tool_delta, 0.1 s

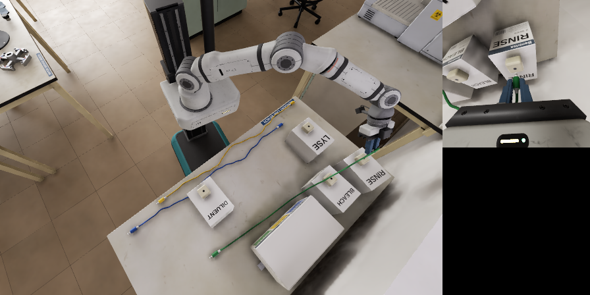R 601 727 324, 19 82 -54, 94 0 34, 14. Base. Camera 927, 0 91 42, 100 0 0

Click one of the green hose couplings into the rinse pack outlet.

R500500502500500500486
